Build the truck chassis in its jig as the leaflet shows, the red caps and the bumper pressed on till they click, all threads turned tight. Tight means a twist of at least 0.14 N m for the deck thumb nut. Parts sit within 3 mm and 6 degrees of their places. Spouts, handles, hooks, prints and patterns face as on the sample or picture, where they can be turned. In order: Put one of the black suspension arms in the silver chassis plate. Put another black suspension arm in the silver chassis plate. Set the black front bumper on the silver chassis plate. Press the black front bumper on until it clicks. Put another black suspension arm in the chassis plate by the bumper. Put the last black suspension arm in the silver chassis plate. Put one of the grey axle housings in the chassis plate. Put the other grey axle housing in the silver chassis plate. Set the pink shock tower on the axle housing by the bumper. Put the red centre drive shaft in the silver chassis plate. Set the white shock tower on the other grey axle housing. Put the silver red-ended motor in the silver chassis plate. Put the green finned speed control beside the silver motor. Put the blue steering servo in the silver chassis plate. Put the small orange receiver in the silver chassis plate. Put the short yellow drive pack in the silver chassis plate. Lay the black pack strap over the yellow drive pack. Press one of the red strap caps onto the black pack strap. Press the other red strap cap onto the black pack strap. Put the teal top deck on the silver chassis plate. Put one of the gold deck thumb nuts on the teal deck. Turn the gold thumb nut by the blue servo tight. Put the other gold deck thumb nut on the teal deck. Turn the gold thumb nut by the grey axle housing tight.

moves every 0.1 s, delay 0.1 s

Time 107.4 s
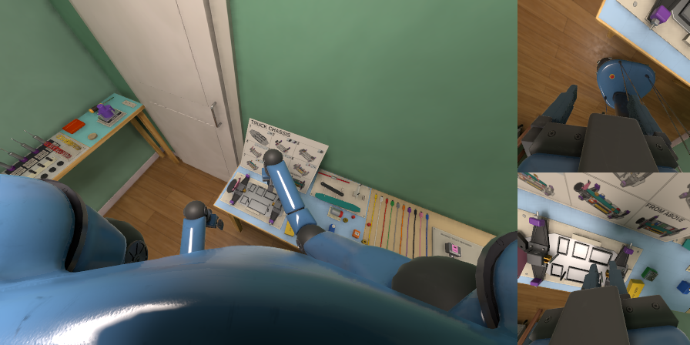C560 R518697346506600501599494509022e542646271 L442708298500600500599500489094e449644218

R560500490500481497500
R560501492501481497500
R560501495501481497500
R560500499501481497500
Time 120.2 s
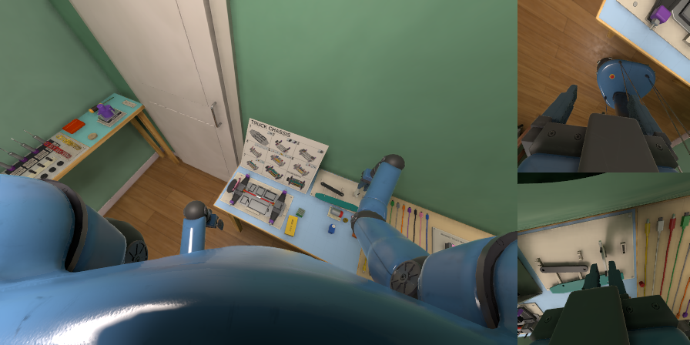C560 R632703344500600500590500456019e584636281 L442708298500600500599500489094e449644218

hold
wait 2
R500503500
R499507500
R500513500
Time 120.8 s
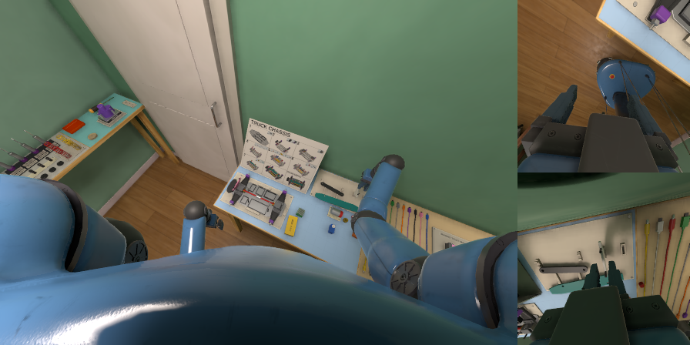C560 R632704344500600500590500456019e584636281 L442708298500600500599500489094e449644218

R500517500
R500519500
R500519500
R500515500
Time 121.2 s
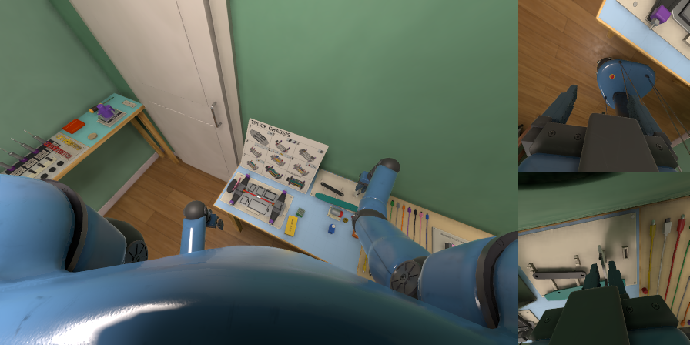C560 R632711344500600500590500456019e584635282 L442708298500600500599500489094e449644218

R500509500
hold
hold
R499500500500500500481
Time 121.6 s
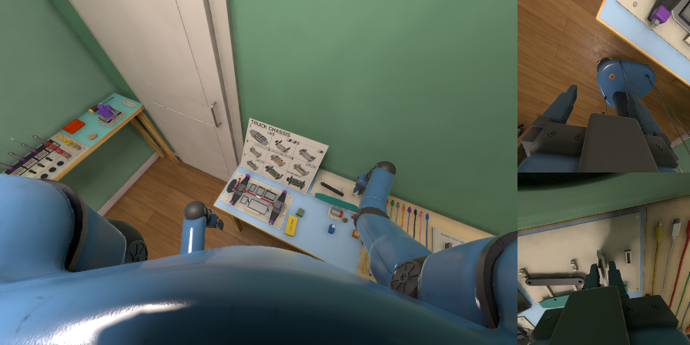C560 R632715345500600500590500456019e585634283 L442708298500600500599500489094e449644218

hold
hold
hold
hold
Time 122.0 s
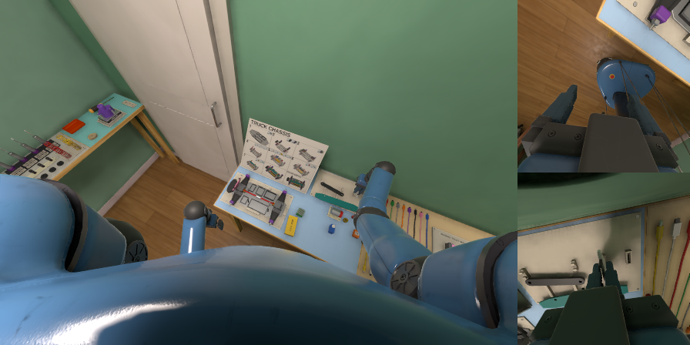C560 R631716345500600500590500456005e585634283 L442708298500600500599500489094e449644218

R500499499
hold
hold
R500495500
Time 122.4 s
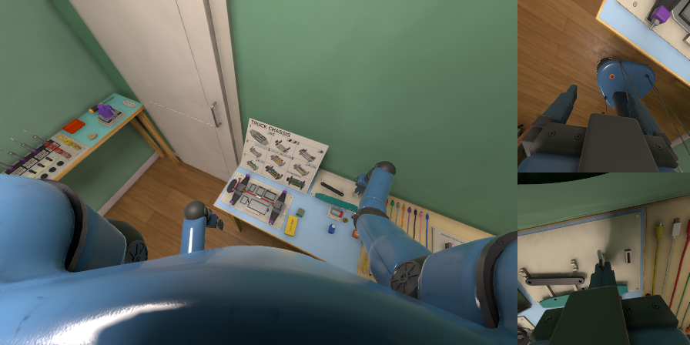C560 R631715344500600500590500456004e585634283 L442708298500600500599500489094e449644218

R500489500
R499480500
R495473499
R486476497
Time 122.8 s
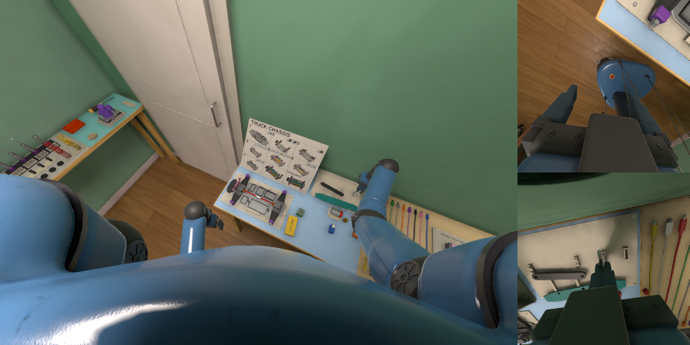C560 R631709344500600500590500456004e584635282 L442708298500600500599500489094e448644218

R476483495
R464491492
R454497490
R446500489
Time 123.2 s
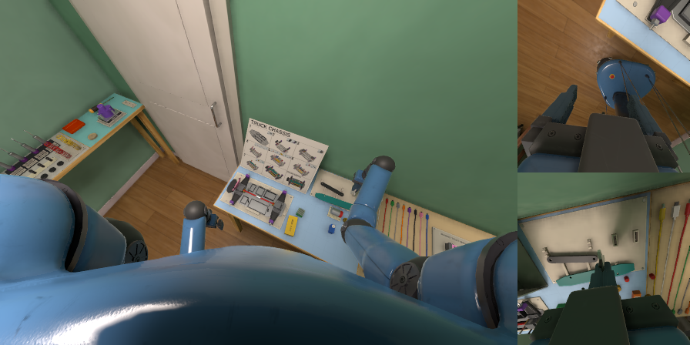C560 R618702342500600500590500456004e576641276 L442708298500600500599500489094e448644218

R442500489
R441500488
R441501488
R442501488
